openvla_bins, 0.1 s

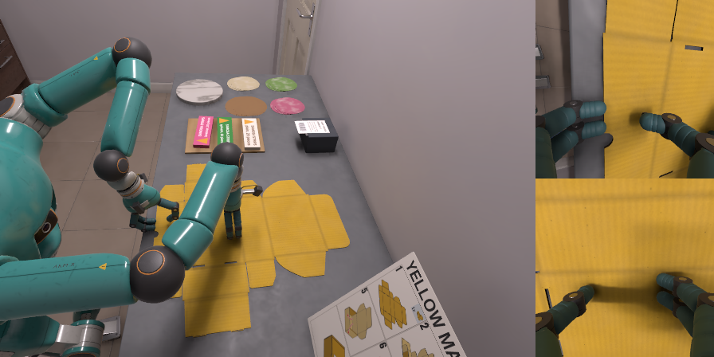R -100 120 901, -3 72 70, 19 69 -70, 73, tips 0 -45 145, 12 45 146, -12 46 145. L -288 123 890, 27 65 71, 95 -30 -8, 34, tips 0 24 130, 12 -27 131, -12 -27 131. Base. Camera 1537, 8 -72 -69

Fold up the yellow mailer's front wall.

128 128 128 128 128 128 146 128 128 128 128 128 128 128 128 128 129 125 125 130 136 121 43 128 128 128 128 129 128 128 129 128 128 128 128
